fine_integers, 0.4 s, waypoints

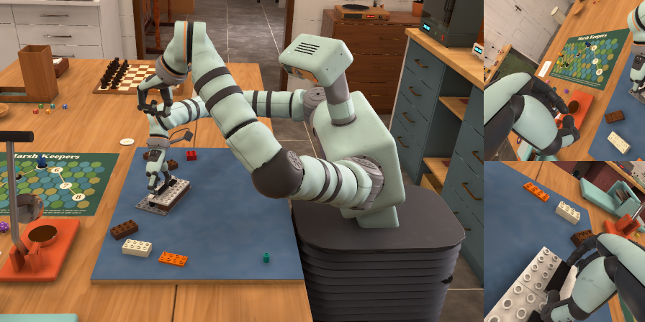R 612 21 63, -18 7 -98, 40 92 0, 27, tips 14 13 92, 13 66 92, 5 38 52. L 586 204 369, 0 0 -100, -90 44 0, 0, tips 15 -30 90, 15 -48 92, 5 -37 62. Base. Camera 442 1098 775, -4 -87 -50, -100 3 3
61229,2072,6296,-6040,-28858,-525,2674,1414,1280,9154,1300,6645,9185,522,3784,5230,58643,20435,36853,16638,-26627,8,0,1491,-3035,9028,1528,-4793,9204,548,-3654,6192,0,0,0

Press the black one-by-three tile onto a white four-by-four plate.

61277,1907,5947,-5354,-28013,-1017,1185,1214,2381,8854,1511,5171,8727,522,3787,5221,58672,20417,36829,16639,-26628,-8,0,1497,-3037,9028,1529,-4802,9120,544,-3660,6145,2,-1,-1
